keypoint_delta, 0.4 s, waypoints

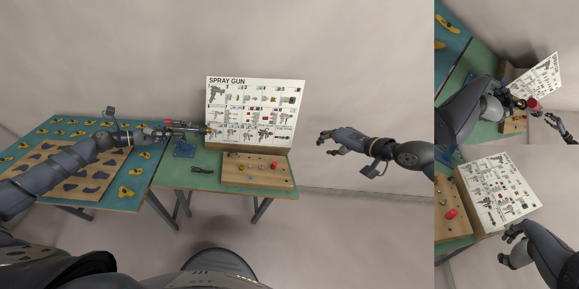R 419 421 369, 4 91 41, -51 -33 79, 30, tips 15 24 125, 24 69 126, 6 69 125, -10 40 66, -22 39 59. L -191 403 429, 100 0 -9, -8 -50 -86, 14, tips 16 -31 124, 24 -60 125, 6 -61 126, -10 -40 64, -21 -39 58. Base. Camera 1393, 0 74 67, 100 0 0

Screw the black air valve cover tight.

R500500500502502497498499504t500500500i499501500m500500500r500500500l500500500 L498501500501524513499476492t501476491i498513495m499513494r500500496l501499497 B500500500
